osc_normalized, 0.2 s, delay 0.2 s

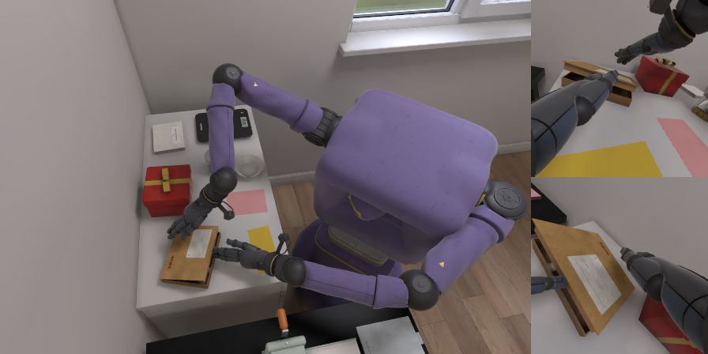R 540 -412 862, -1 5 -100, 76 -64 -4, 23, tips 51 88 63, 26 126 89, 7 126 89. L 489 -285 838, -54 -66 -52, -77 63 -1, 27, tips 51 -88 63, 26 -131 83, 7 -131 83. Camera 834 -4 1721, -52 -33 -79, -56 83 3

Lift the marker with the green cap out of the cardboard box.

[-0.072, -0.038, 0.019, -0.021, -0.040, 0.109, 0.36, 0.000, 0.000, 0.000, 0.000, 0.003, -0.011, 0.000, 0.002, -0.008, 0.020, 0.000, -0.003, 0.036, -0.099, -0.016, 0.35, 0.000, 0.000, 0.000, 0.000, 0.000, 0.000, 0.000, 0.000, 0.000]
